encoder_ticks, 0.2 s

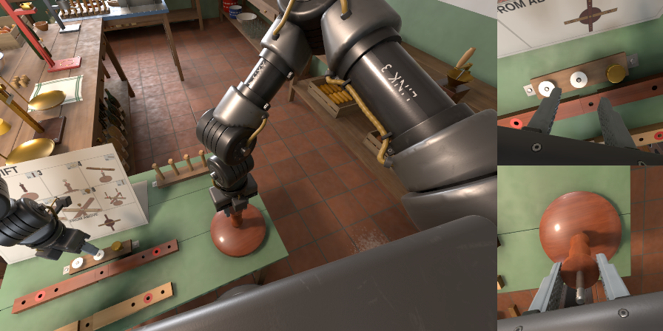R joints 110 -3 -128 122 -47 -2 -162, 374 -56 165, 0 0 -100, 17 -99 0, 42. L joints 94 56 -126 117 -60 -12 -56, 404 384 96, 0 0 -100, -41 -91 0, 48. Torso joints 815. Base. Camera 121 -20 703, 58 -17 -80, -28 -96 0
3299,2014,587,3440,1517,2027,203,42,3122,2680,618,3383,1365,1915,1407,48,815,0,0,2048

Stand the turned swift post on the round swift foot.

3285,2011,580,3434,1518,2015,199,30,3122,2681,618,3382,1366,1915,1406,48,815,0,0,2048
